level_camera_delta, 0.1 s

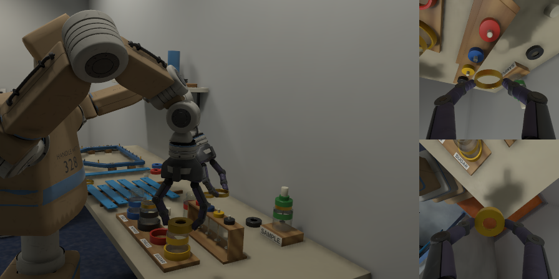R -51 336 814, 0 100 0, 96 0 -26, 49, tips 0 -32 145, 0 33 146. L 49 367 1149, 46 86 -24, 47 0 88, 47, tips 0 31 145, 0 -32 146. Base. Camera 527, 1 18 98, 100 -4 0

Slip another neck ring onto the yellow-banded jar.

R500500500500500500485t500524493i500463487 L469489458500504501485t500475492i500535487 B500500500
